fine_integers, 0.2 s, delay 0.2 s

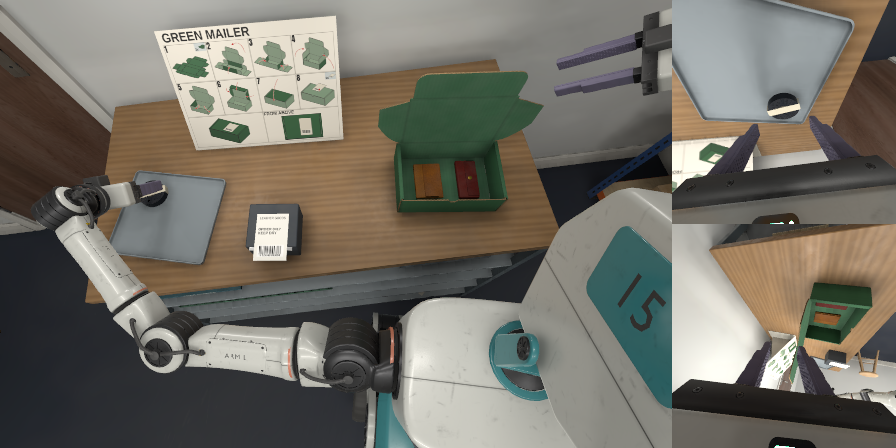R 610 -129 268, 18 76 -62, -98 10 -17, 49. L 369 803 88, 55 16 -82, -28 96 0, 93. Base. Camera 46 234 819, 35 9 -93, 11 -99 -5
61031,-12933,26759,-16172,16562,5925,4919,36922,80306,8814,-3523,25122,1147,9307,0,0,0

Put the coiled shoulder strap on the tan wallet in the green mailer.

61056,-12917,26757,-16173,16560,5927,4918,38411,80925,5310,-3523,25122,1147,9307,0,2,1
